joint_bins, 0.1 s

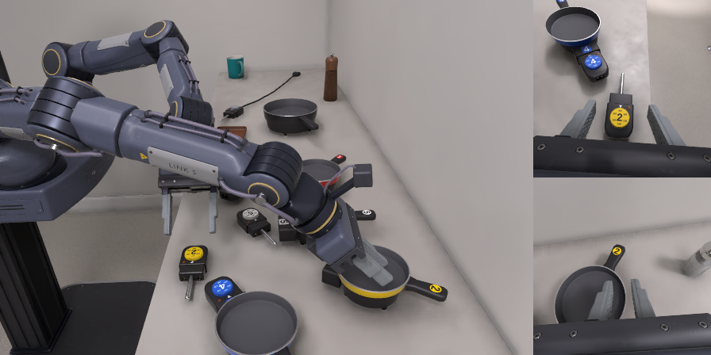R joints 35 68 28 29 -28 37 -25, 765 -524 918, 69 -5 -72, -7 -100 0, 24. L joints -25 87 43 56 -40 32 -33, 460 -372 902, 0 -70 -71, -100 0 0, 70. Torso joints 532. Camera 599 -996 1335, 1 88 -47, 100 -3 -4

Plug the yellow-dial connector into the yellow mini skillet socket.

128 130 127 128 128 125 130 56 128 130 127 128 128 127 128 162 128
